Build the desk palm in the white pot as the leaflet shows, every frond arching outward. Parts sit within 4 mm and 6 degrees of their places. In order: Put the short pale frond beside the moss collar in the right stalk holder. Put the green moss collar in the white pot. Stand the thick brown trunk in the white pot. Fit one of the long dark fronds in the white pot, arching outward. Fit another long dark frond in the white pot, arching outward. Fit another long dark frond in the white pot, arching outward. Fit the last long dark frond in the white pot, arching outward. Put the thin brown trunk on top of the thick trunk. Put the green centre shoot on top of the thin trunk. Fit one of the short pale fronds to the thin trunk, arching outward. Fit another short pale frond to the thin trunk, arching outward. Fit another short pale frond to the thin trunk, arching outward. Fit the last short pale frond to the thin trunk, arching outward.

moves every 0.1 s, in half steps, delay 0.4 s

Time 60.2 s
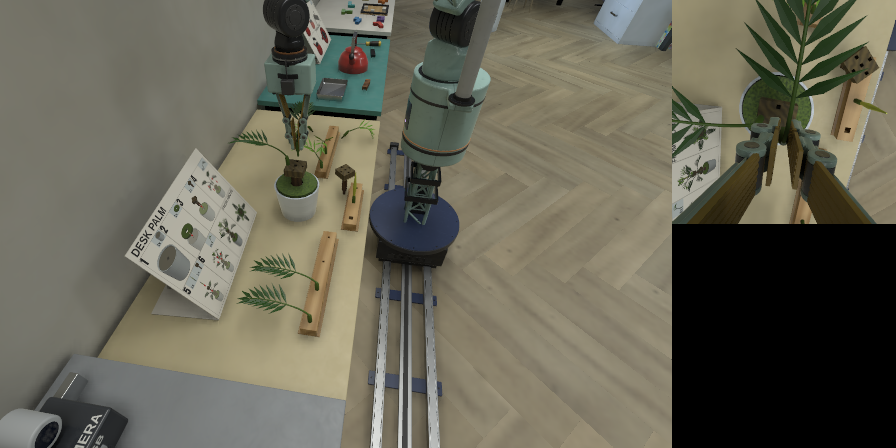C547 R469646473502600497599498488011e522466517

hold
hold
hold
hold
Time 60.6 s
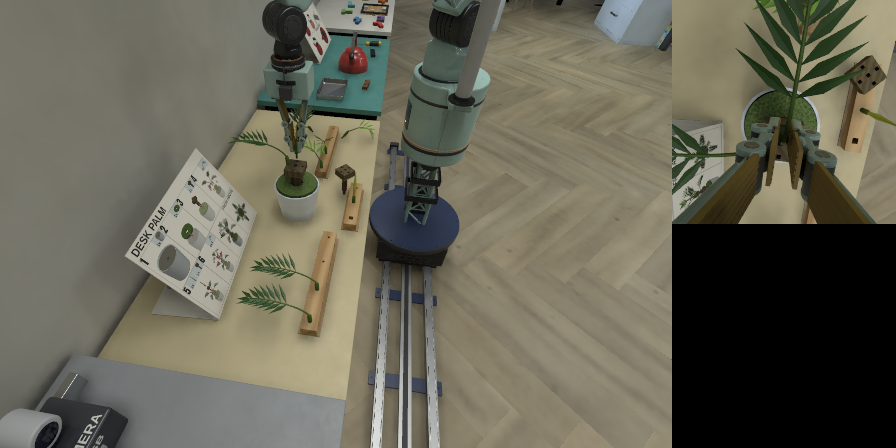C547 R468653477502600499599498485011e518469517

R500502500
R501504498
R501508498
R501510498
R500512500
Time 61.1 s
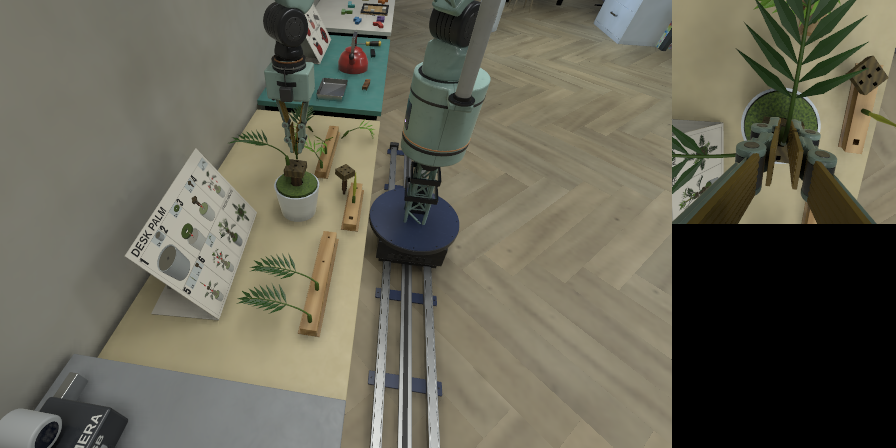C547 R468653477501600499599499485011e518469517

R500510500
R500510500
R500510500
R500512500
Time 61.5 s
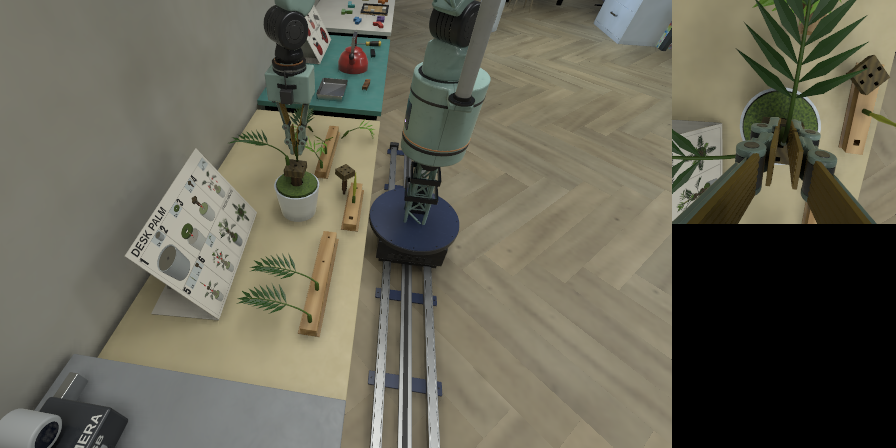C547 R468655477501600499599499485011e517470516

R500510500
R500510500
R500510500
R498512499
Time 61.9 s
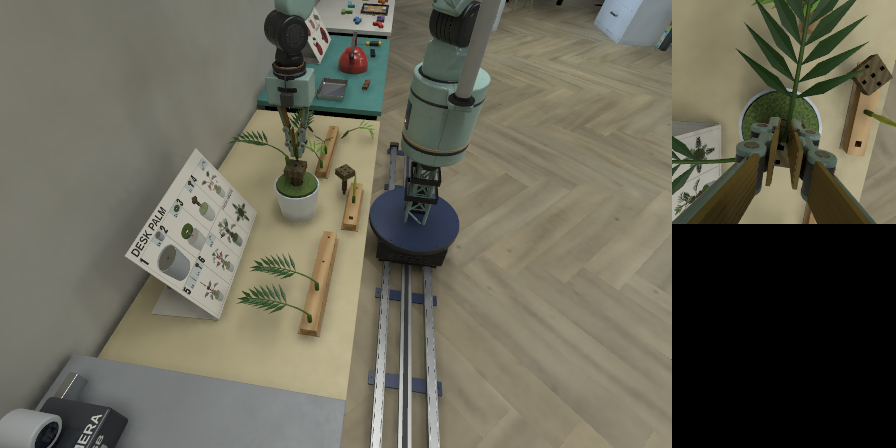C547 R468657477501600499599498485011e516471515

R498512499
hold
R500500500
hold
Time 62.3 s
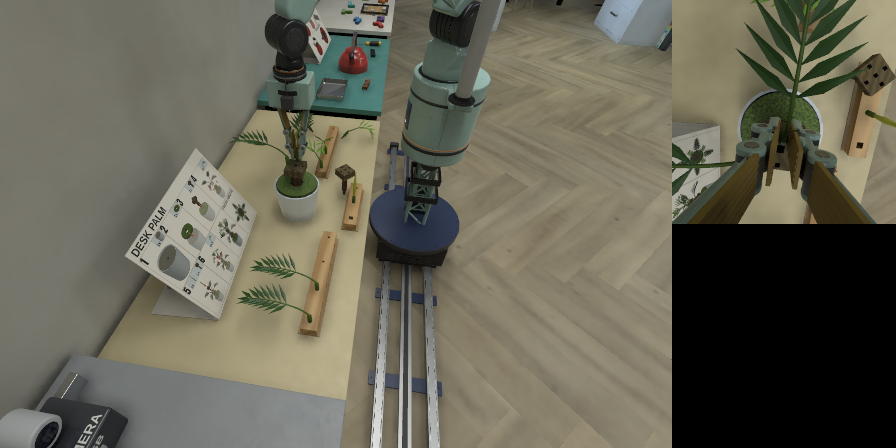C547 R468659477501600499599498485011e515473514

hold
hold
hold
hold
R500500500500500500514
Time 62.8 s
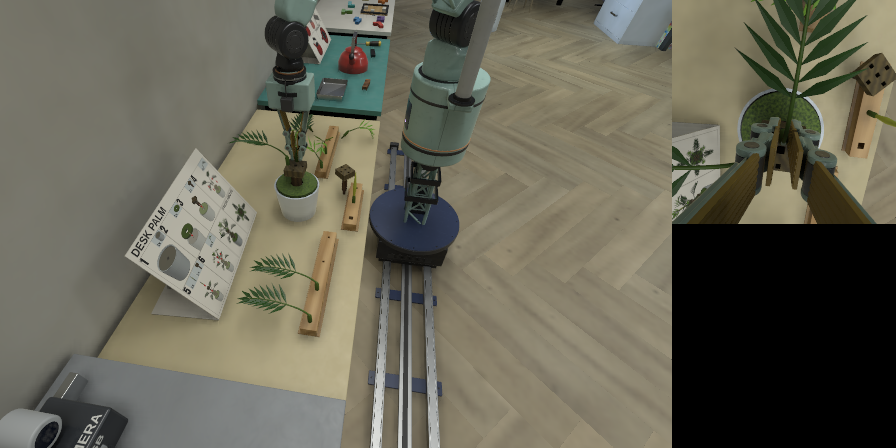C547 R468660477501600499599499485011e514473514

R500500503500500500508
hold
R500500500
hold
R500494500
R500486500
R500472500
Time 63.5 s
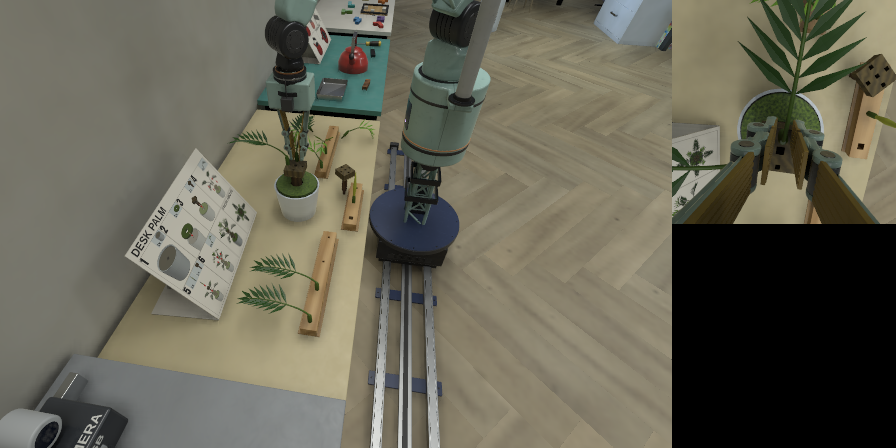C547 R468660477501600499599499485019e514473514

R500460500
R500448500
R500442500
R500454500
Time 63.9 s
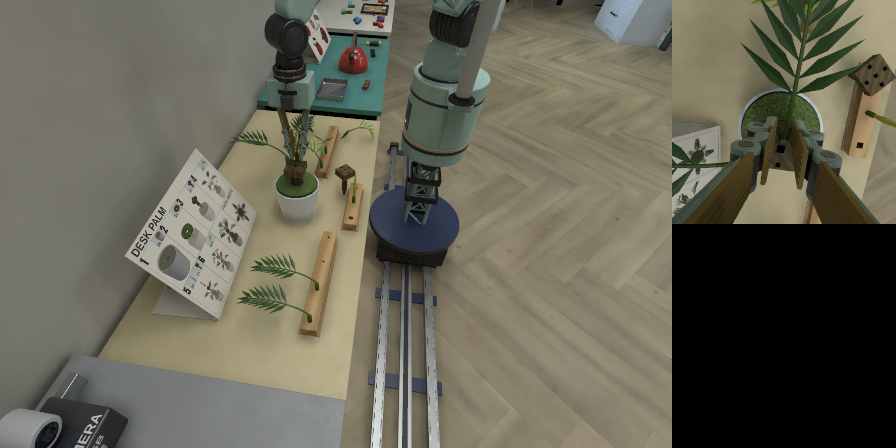C547 R468658477501600499599499485019e515473514

R500468500
R500486500
hold
hold
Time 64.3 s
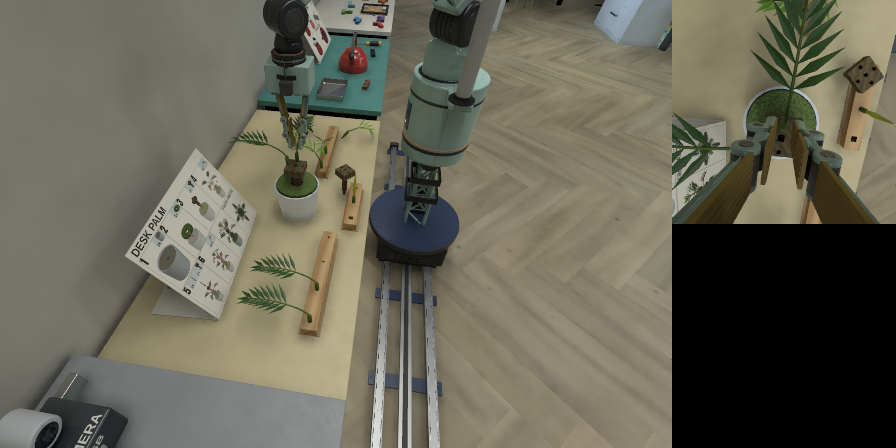C547 R468647477501600499599499485019e520467518

R505502481500504500505
R509504462500510500500
R512514441500518500500
R514522433500524500500
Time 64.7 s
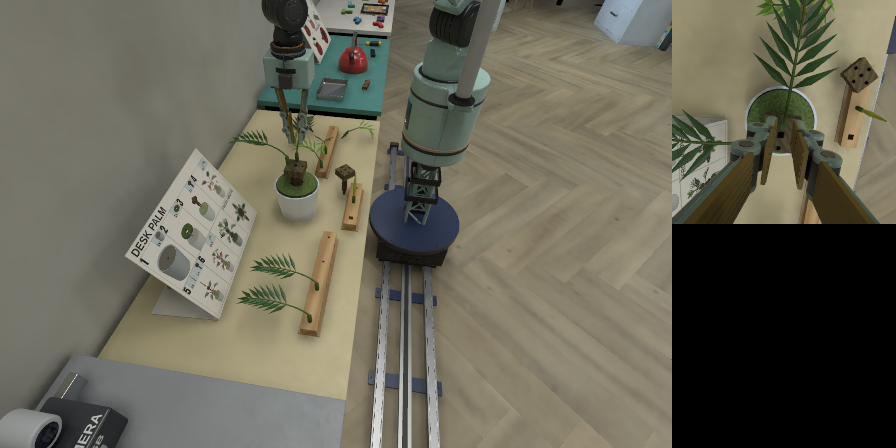C547 R468644477501600499599499485019e522464520

R519530423500528500500
R521532417500532500500
R521534417500536500500
R518534418497538500500
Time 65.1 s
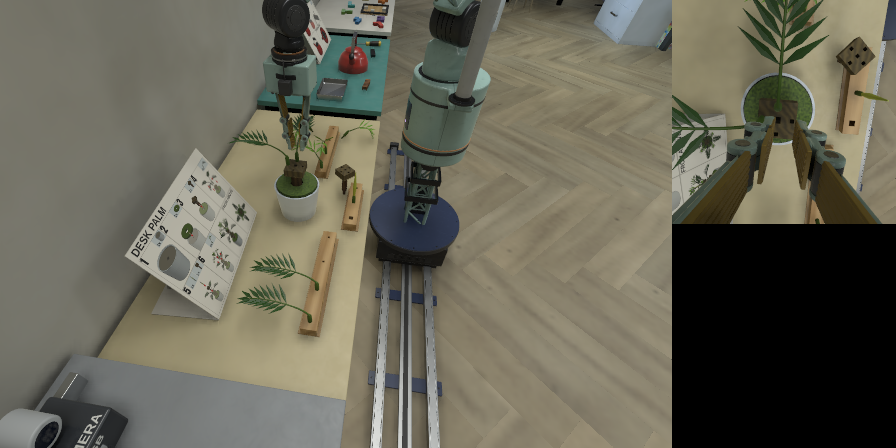C547 R470646468501600499597499476024e523466516

R517532422497540500500
R517532425497540500500
R518532428496538502500
R516530429496538502500
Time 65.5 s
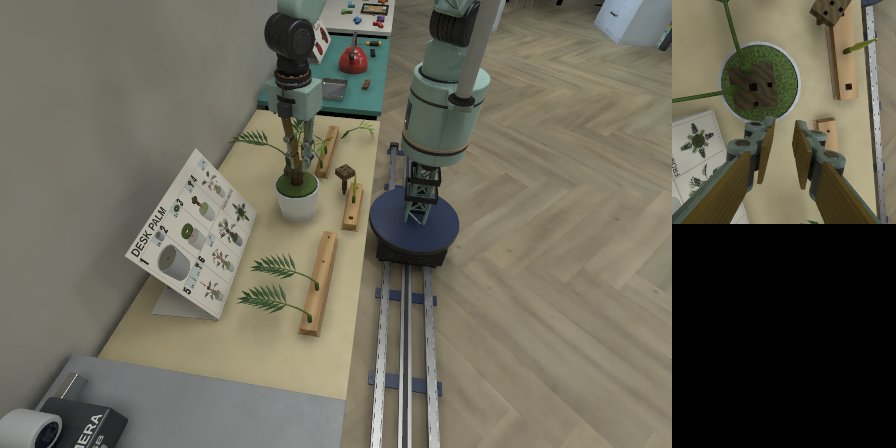C547 R474653452501600501589499454024e523473503

R515530431497538500500
R514530430497538500500
R517532432499538502500
R517532432499538502500
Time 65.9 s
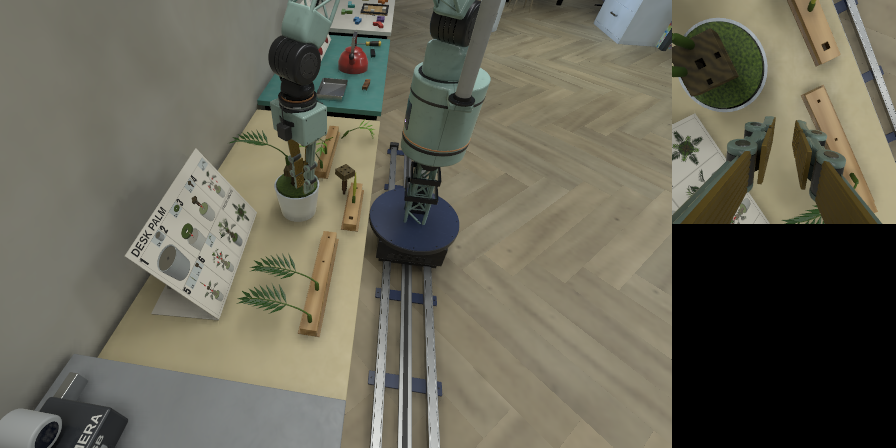C547 R477659436501600500572500431024e524481492

R516534429496538502500
R514534430496538502500
R515534428497538500500
R515538425497538500500
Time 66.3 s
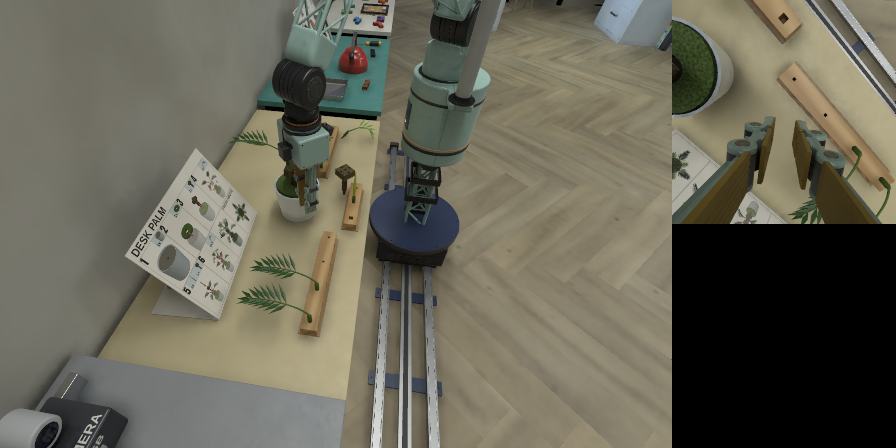C547 R480665422500600501550501413024e525489482

R513540424497538500500
R515540425496536502500
R512540429496532502500
R511540433496526502500
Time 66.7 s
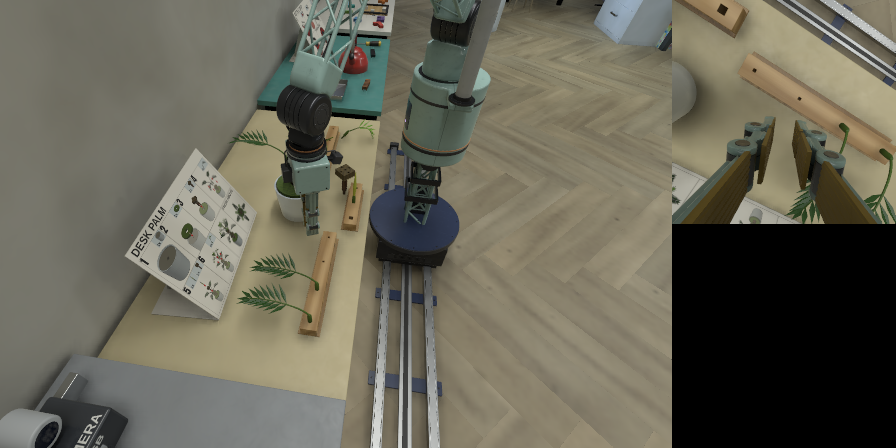C547 R483672407500600501524501403024e527498472

R508536440497522500500
R505532451497518500500
R502528458496514502500
R500524470496510502500
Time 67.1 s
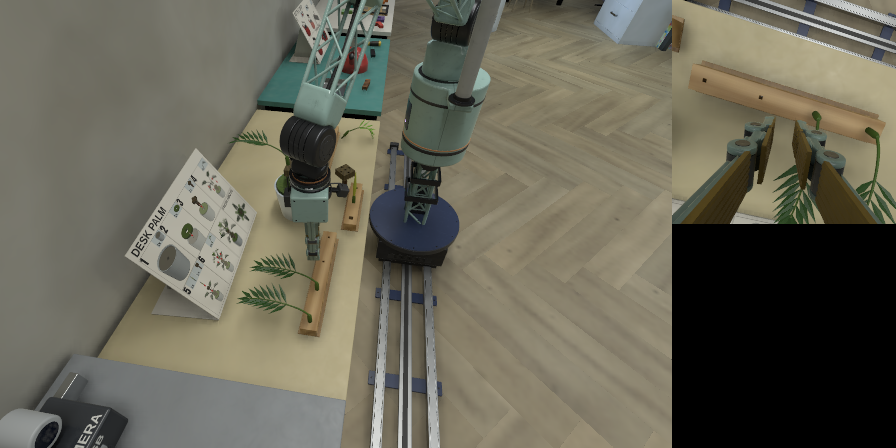C547 R486681392500600501499501400024e528510462

R499514484
hold
hold
hold
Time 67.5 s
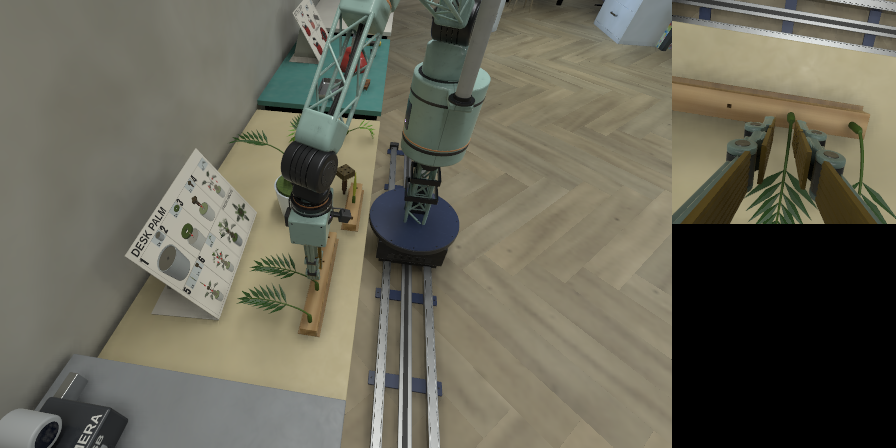C547 R486687382500600501486501401024e529520455

R498518499
R500538497499498502500
R500552497
R500546500
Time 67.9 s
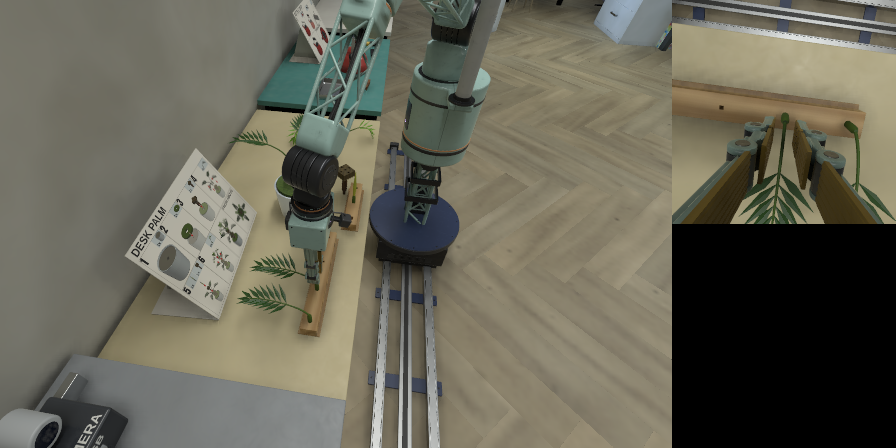C547 R486688381500600500485500401024e529522454

R499534502
R500526500
R500512500
R500508500
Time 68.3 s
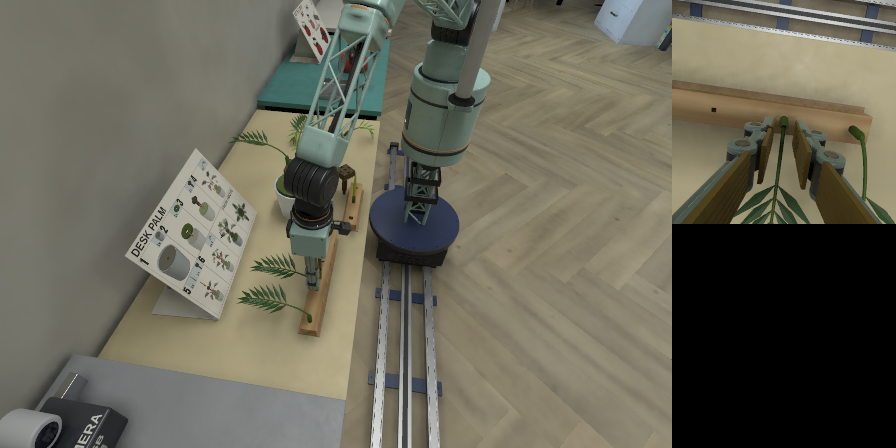C547 R486696380499600500486500401024e528526452

R500504500
hold
R500500500500500500476
R500500500
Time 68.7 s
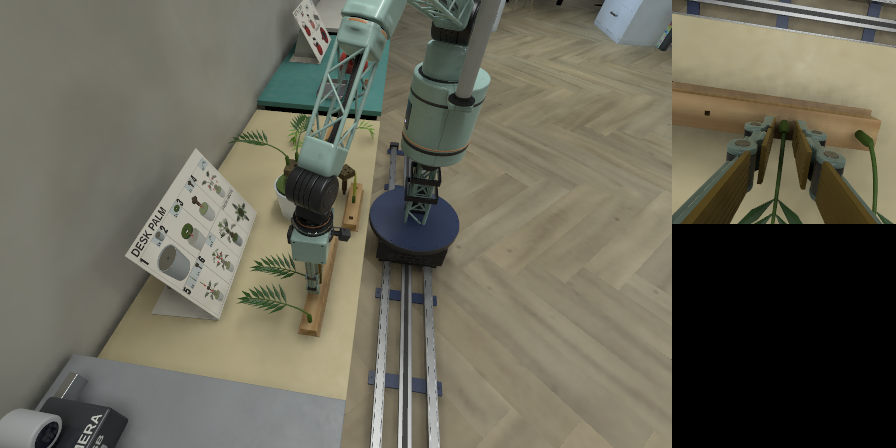C547 R486700380499600500486500401024e528530451

hold
hold
hold
R500494500
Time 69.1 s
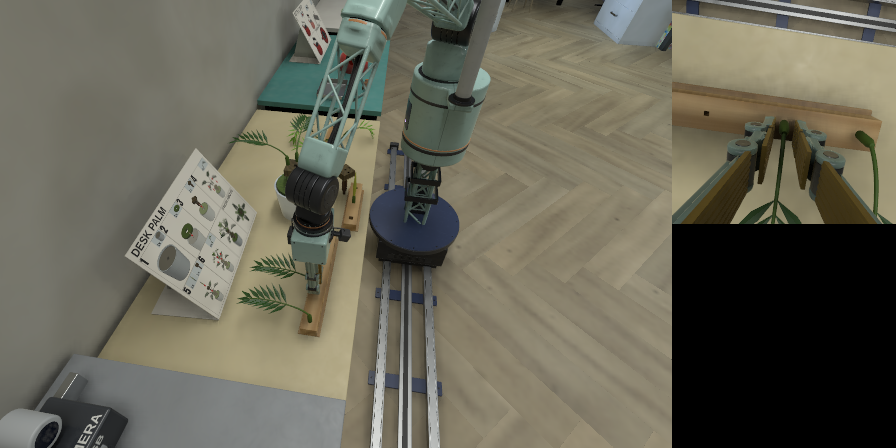C547 R486701380499600500486499401019e528530451

R500488500
R500478500
R498472499
R497464500
R497462500
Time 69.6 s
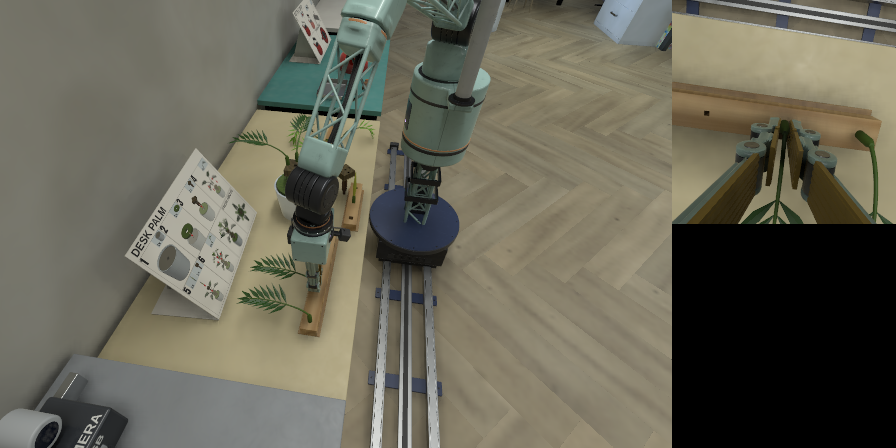C547 R486700380499600500486499401011e528530451

R500476500
R500490500
R500500500
hold
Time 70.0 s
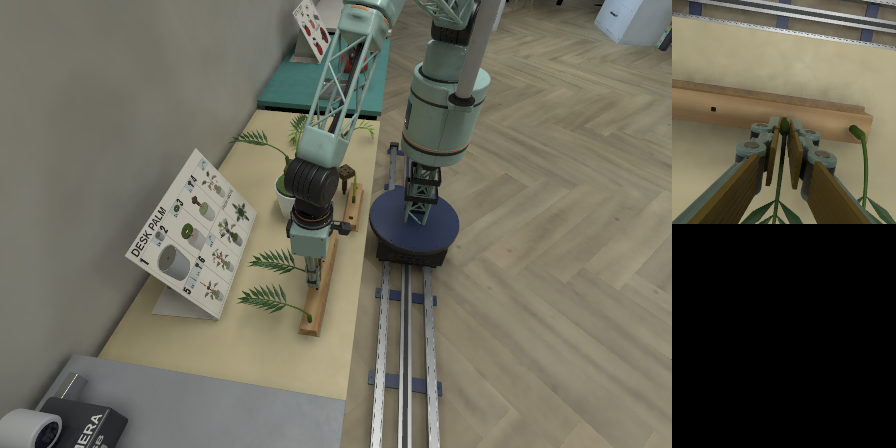C547 R486694380499600500486499401011e528526452

R500498503
R499488514500498500500
R496474528500494500500
R494462541500486500500
